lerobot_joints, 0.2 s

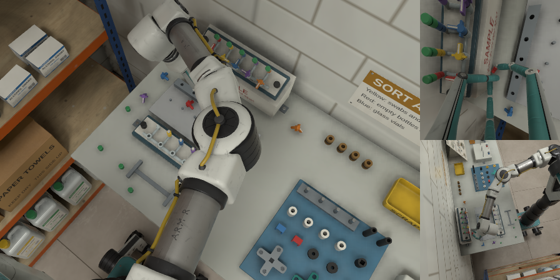R joints 88 -4 -108 55 -112 74 94, 695 80 61, 44 -23 -87, -76 41 -50, 36, tips 0 19 186, 24 13 200, -23 13 200. Torso joints 491. Base. Camera 191 -249 1006, 32 20 -92, 54 -84 0
{"j1.pos": 88.4, "j2.pos": -3.7, "j3.pos": -108.3, "j4.pos": 54.5, "j5.pos": -112.0, "j6.pos": 73.7, "j7.pos": 94.3, "grip.pos": 21, "thumb_x.pos": 0.0, "thumb_y.pos": 19.4, "thumb_z.pos": 186.3, "index_x.pos": 23.5, "index_y.pos": 13.5, "index_z.pos": 199.8, "middle_x.pos": -23.3, "middle_y.pos": 13.3, "middle_z.pos": 199.5, "t1.pos": 491.3, "forward.pos": 0.0, "left.pos": 0.0, "turn_left.pos": 0.0}

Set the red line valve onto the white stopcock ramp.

{"j1.pos": 86.5, "j2.pos": -4.1, "j3.pos": -108.8, "j4.pos": 51.6, "j5.pos": -112.9, "j6.pos": 71.7, "j7.pos": 93.0, "grip.pos": 21, "thumb_x.pos": 0.0, "thumb_y.pos": 21.2, "thumb_z.pos": 185.8, "index_x.pos": 23.4, "index_y.pos": 13.4, "index_z.pos": 199.5, "middle_x.pos": -23.3, "middle_y.pos": 13.1, "middle_z.pos": 199.6, "t1.pos": 491.3, "forward.pos": 0.0, "left.pos": 0.0, "turn_left.pos": 0.0}
